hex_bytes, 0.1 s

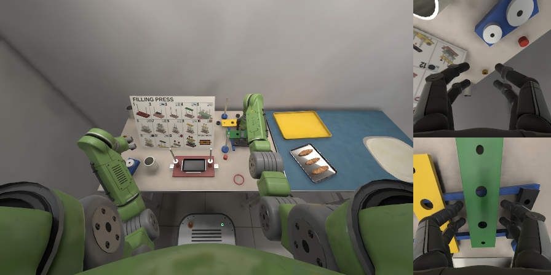R 218 694 497, -1 100 -1, 1 -1 -100, 67, tips 18 -42 146, 18 41 146, -18 42 146, -18 -42 146. L -403 585 334, -25 87 43, -86 0 -50, 45, tips 18 31 147, 18 -31 147, -18 -31 147, -18 31 147. Base. Camera 1557, 0 83 56, 100 0 0

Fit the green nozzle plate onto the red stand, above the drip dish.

800800800800800800926800800800800800800800800800800800800800800800800800800A3F800800800800800800800800800800800800800800800
